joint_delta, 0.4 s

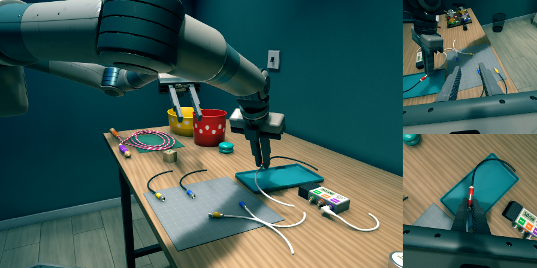R joints 95 75 -112 99 -92 45 2, 635 -496 70, 43 19 -88, 39 -92 0, 12. L joints 66 -5 -68 84 90 -60 148, 492 -343 191, -25 -79 -56, -95 31 0, 44. Torso joints 666. Camera 40 -1029 379, 56 78 -28, 81 -58 0

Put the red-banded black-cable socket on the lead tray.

R446483489481465435527488 L500501501500501499499500
